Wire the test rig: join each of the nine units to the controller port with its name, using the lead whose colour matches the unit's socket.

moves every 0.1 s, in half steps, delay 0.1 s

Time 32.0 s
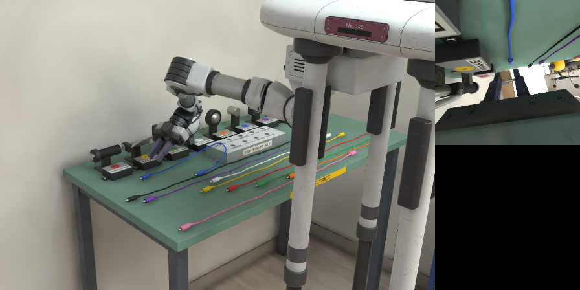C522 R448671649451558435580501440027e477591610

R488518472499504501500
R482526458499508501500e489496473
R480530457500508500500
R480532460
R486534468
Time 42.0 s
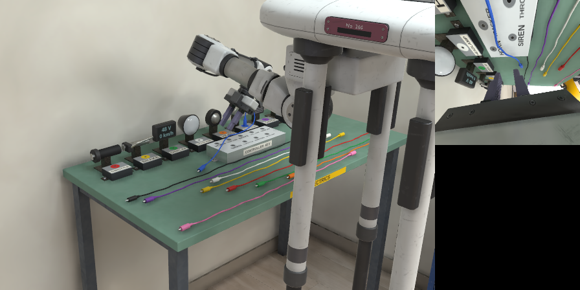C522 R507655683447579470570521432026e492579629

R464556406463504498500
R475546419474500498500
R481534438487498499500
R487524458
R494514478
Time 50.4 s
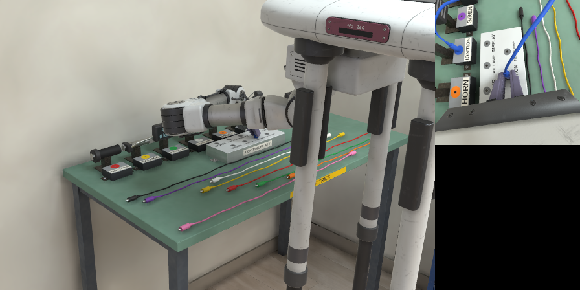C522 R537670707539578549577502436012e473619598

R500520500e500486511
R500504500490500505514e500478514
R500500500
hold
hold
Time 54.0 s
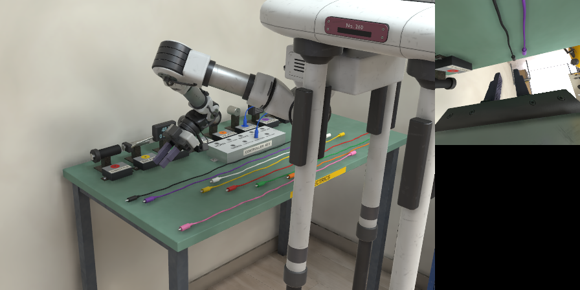C522 R455663619438561451563502423026e472575578

R462534456496490502500e494520483
R473524470
R485512484
hold
hold
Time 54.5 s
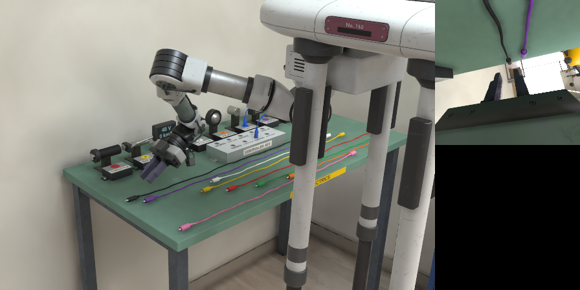C522 R446671608440557444569500427026e471579574

hold
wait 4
R490508488500498500500
R481518477
R472528466500498500500
R470532464500498500500
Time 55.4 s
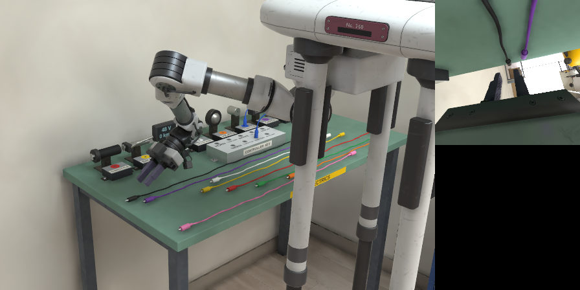C522 R444673606441557443569500428026e471580572

R473532467
R478530474
R484528482
R491524489
R496514496
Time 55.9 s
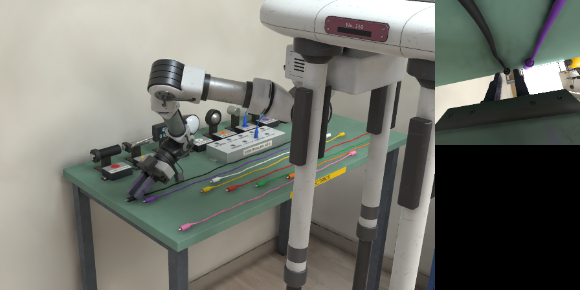C522 R438680599441557443570500428026e470584568

hold
R499504499500500500474
hold
hold
hold
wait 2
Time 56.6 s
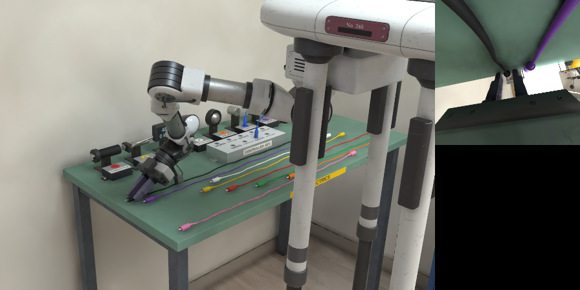C522 R438682599441556443570500428022e470585568

hold
hold
R500504500
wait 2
R500482500
R503458506e506476481
R511432518501506501500e509470473
R522420535504512501500e512460484
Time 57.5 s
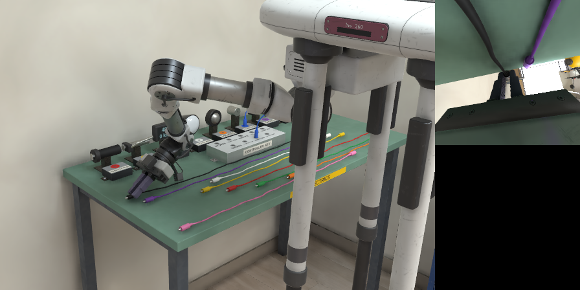C522 R438679599441557443570500428011e470583566

R537414557507514498500
R552416573508510494500
R564422584511500488500
R568426588515492484500e510468534
R571434591521486481500e508474535
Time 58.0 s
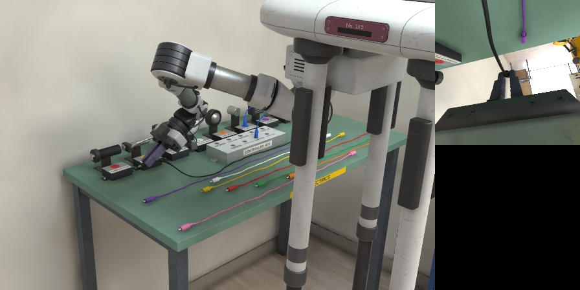C522 R448657614439562451564503423011e473572566

R574438594523486481500
R576450598528484482500
R577460602530486482500e499506542
R579472606535486480500e499510542
R580480608538488480500e497514541
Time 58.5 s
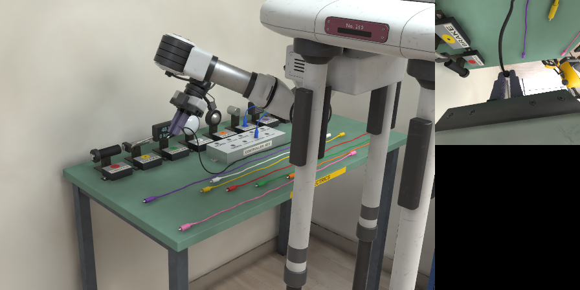C522 R468643638456581461573507432011e474570576

R582490609540490480500e494524538
R582496609543492477500e494530536
R582500609544494476500e493536531
R579498609544496476500e493540529
R577498610547502476500e493544529
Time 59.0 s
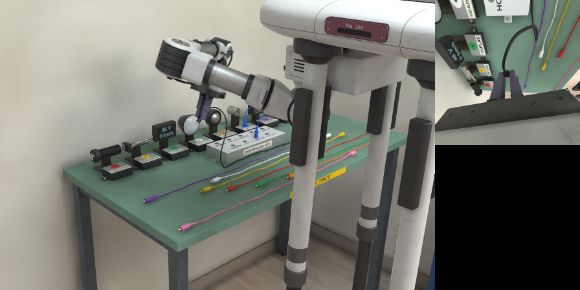C522 R489640665475596489581515443011e473575586

R577498610547506476500e494546527
R580496610546510474500e494554530
R582496609543514472500e495560531
R580494608543516469500e498566534
R580496608538518468500e501572537
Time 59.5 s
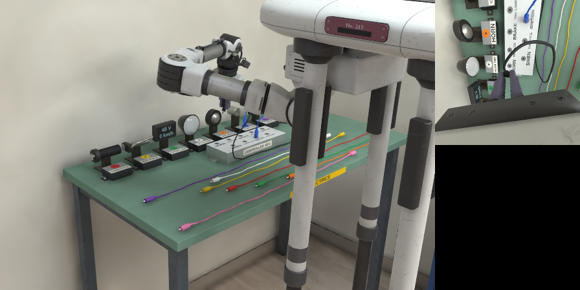C522 R509639693498596527581517444011e472588595

R583506605533518465500e509580549
R581522600524516465500e518578560
R567556581512510470500e523578557
R547586555499506477500e523574546
R527596530497502486500e518562528
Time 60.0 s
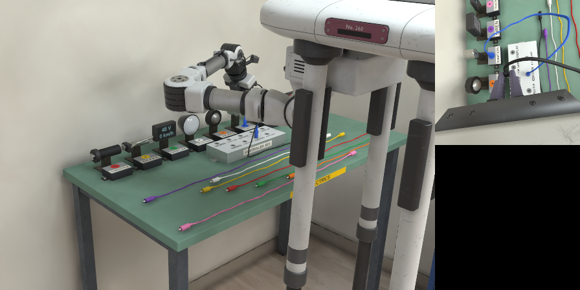C522 R529643717530584546577507437011e475606608

R515592514496500493500e513552515
R504570504e507536504
R501550501
R499528499
R500510500
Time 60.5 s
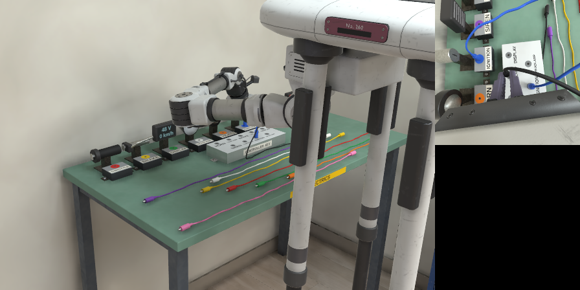C522 R533662722536583544577500437011e478618612

hold
hold
hold
hold
hold
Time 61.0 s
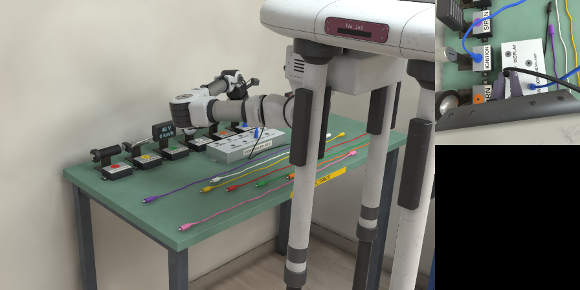C522 R533664722536583544577500437011e478618612

hold
hold
hold
hold
hold
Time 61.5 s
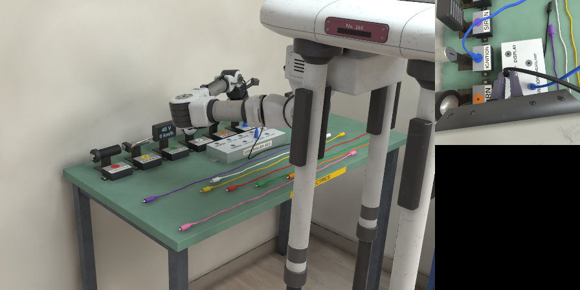C522 R533664722536583544577500437011e478618612

hold
hold
R499506499
R499514499
R500518500
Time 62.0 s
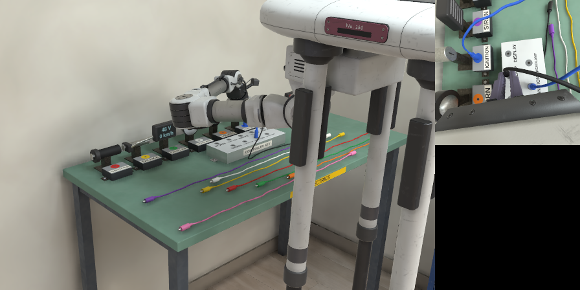C522 R533664722536583544577500436011e478619612

R500516500
R500514500
R500514500
R500516500
R500522500
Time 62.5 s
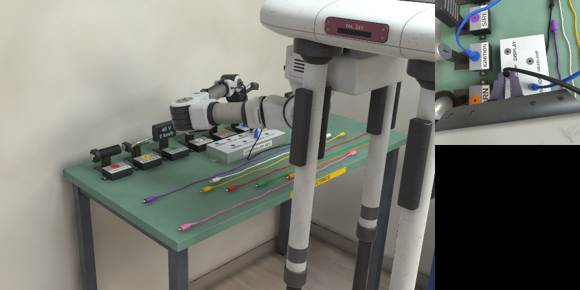C522 R533668722536582544577500437011e479621611

R500532500
R499540501
R499540501
hold
hold
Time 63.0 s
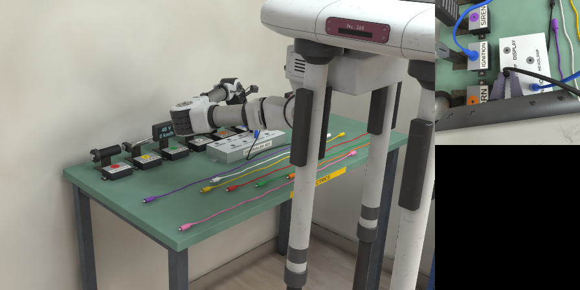C522 R533670722537581546577500436011e479624610

hold
hold
hold
R499516501e502488510
R499502501494500503515
R499500501
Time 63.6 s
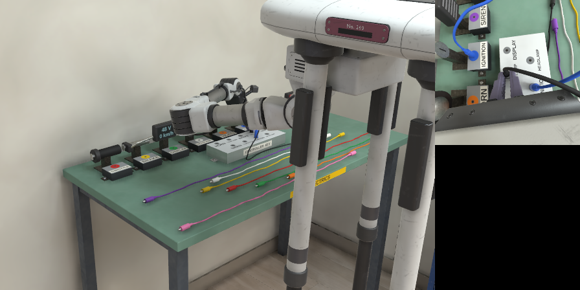C522 R533670722537581545577500436011e479623610

hold
hold
hold
hold
hold
hold
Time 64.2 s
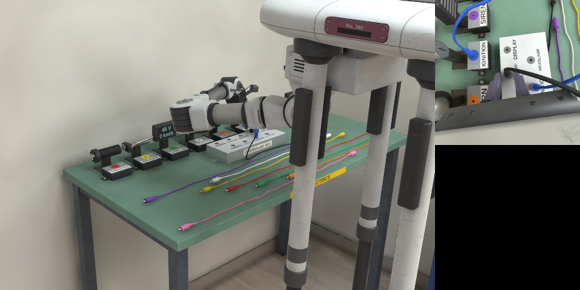C522 R533670722536582544577500436026e479622611

R501496499
R496480493
R490462488499500501500
R481444479496500504500
R478434474489500509500e487440493
R476430470479500516500
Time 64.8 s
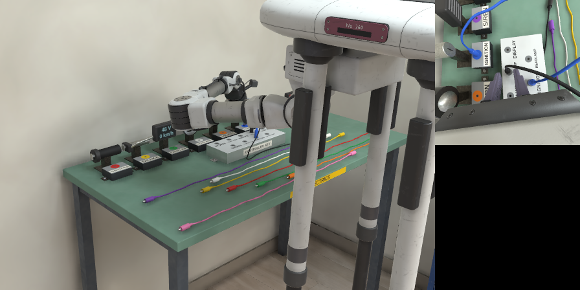C522 R531663719535583543577500437026e477618610

R473430467468500525500
R477430460463500528500
R480428454461500530500e522398535
R488432448463500531500
R494436445464502530500
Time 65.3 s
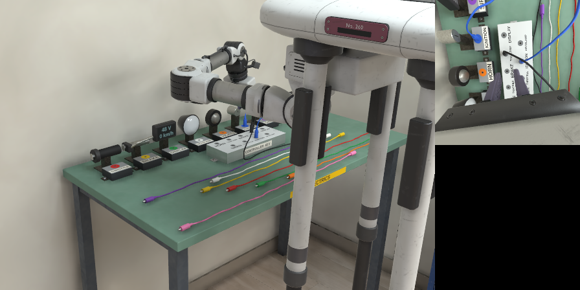C522 R525645710517597520577500437026e479596615

R501444446472500521500
R505452450483500512500
R507462457492500506500
R507472469e498476485
R505486483
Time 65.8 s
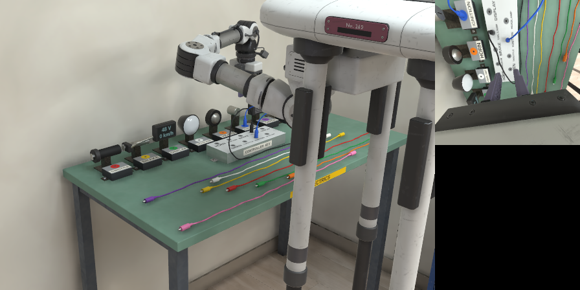C522 R525631697500600501577500437026e482582617

R503496494
hold
hold
hold
B500499500
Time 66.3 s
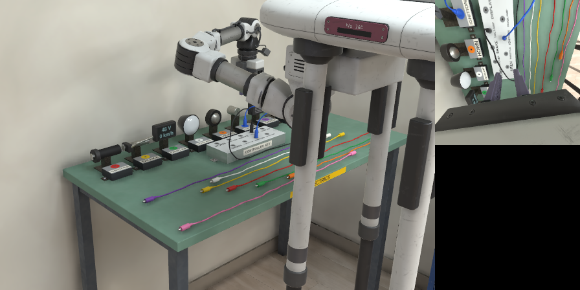C522 R526629695500600500577500436026e482580615

B500497500
B500491500
B500485500
B500478500
B500473500
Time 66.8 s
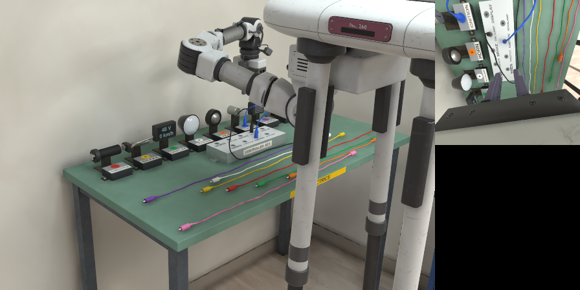C522 R528629697500600500577500436026e484580617

B499467500
B499463500
B499460500
B500458500
B500456500
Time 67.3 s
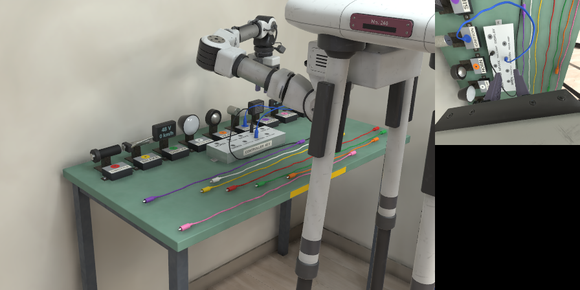C522 R542630710500600500577500436026e497580629

B500456500
B499456500
B499458500
B499460500
B500463500
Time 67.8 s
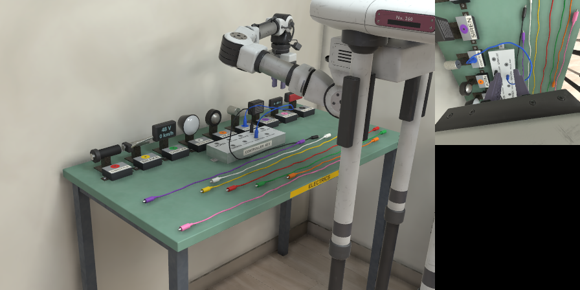C522 R559630724500600500577500436026e513580644

B500467500
B500473500
B499479499
B500485499
B500491500
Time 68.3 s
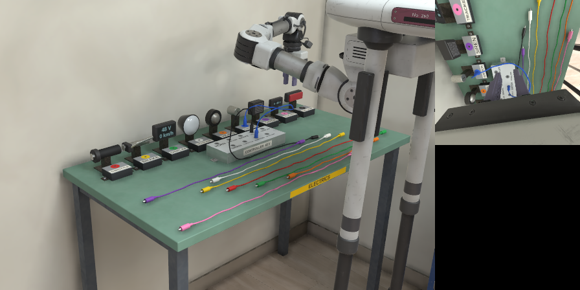C522 R569630734500600500577500436026e525580654

hold
hold
hold
hold
hold
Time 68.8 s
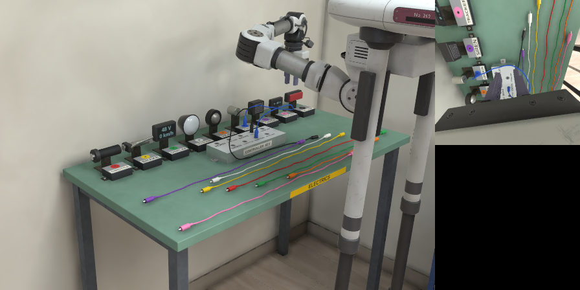C522 R570629735500600500577500436026e527580656

R505520494
R511540485499496499500
R516552482498480490500
R516548485501462482500e481534479
R518542487500444473500e476538470
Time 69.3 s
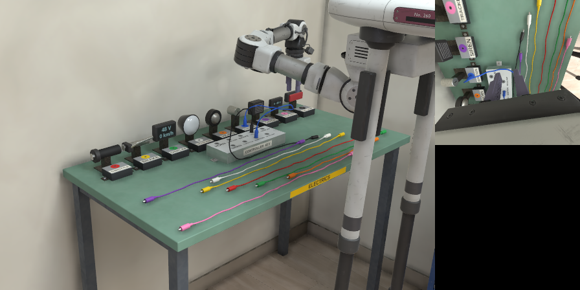C522 R572636733502600500580498441026e525583655

R517536488500432470500e475538463
R518532489496426466500e476540461
R517530491494426465500e476542456
R517526494490426464500e480540460
R515526492485428464500e482538458
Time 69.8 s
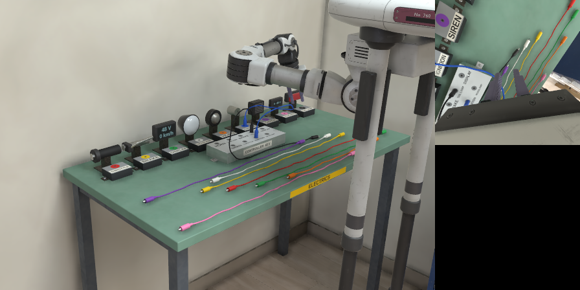C522 R577646730529595508596471500026e519593646

R515526492482428464500
R514526494480430463500
R514524494477430463500
R511524494475430463500e490532461
R511522494472432463500e491528459
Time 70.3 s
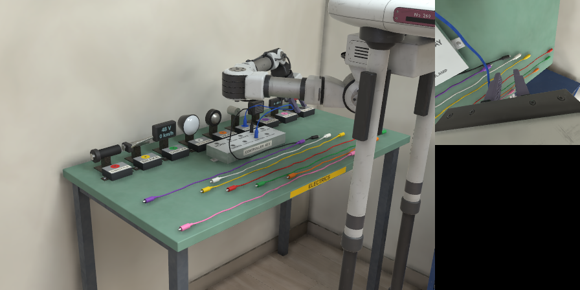C522 R581653728551584518563450559026e515604635

R510522495472434460500e494530462
R511520497470436459500e494528459
R510524495469436460500
R508522497467436459500
R508522497466438457500
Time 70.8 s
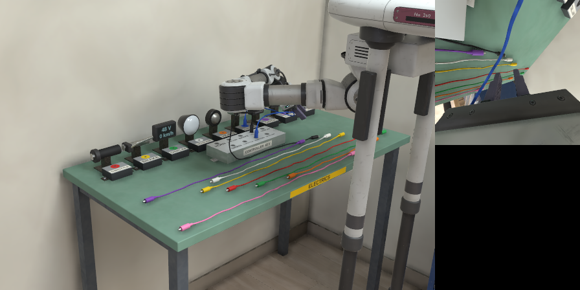C522 R583658727564571531501459591026e513611625

R508522497466442457500e499518466
R508524497466446460500e497508468
R510532493471456467500e499510475
R511540488475468474500e501516482
R512542487487482485500e502518489
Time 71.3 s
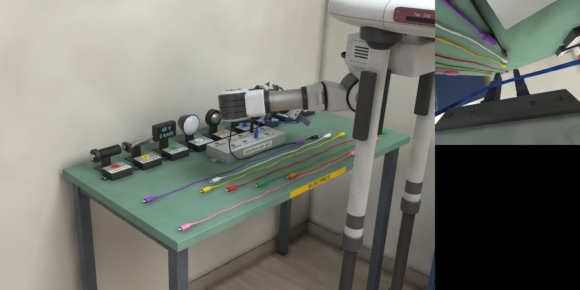C522 R585665726568559544450494586026e513615617

R511538488e503518491
R508524491e501510496
R504508496500500500500
hold
hold
hold
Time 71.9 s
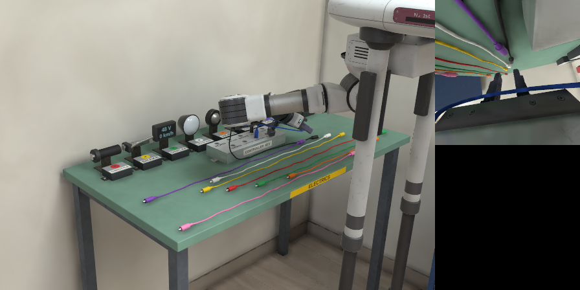C522 R587672724569557544446500584026e514619615

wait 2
R510510512497502503500
R519520523495504506500
R529530533495504509500
R532532533495504509500
R532534530496504507500
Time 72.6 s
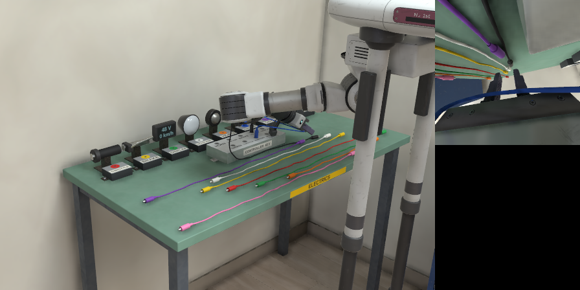C522 R590675728568561541448500585026e514618623

R528534526
R519530518
R512522511e505504518
R504514504e502496510
R501510501500498500474e502500504
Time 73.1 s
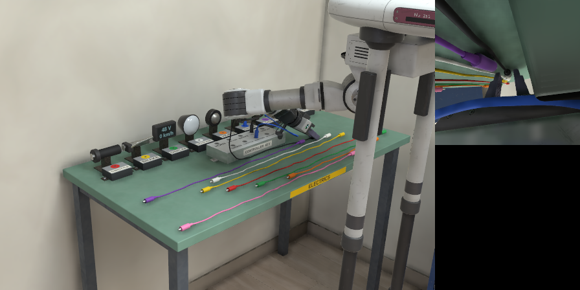C522 R596682733567564539450500586026e516619633

hold
hold
hold
hold
hold
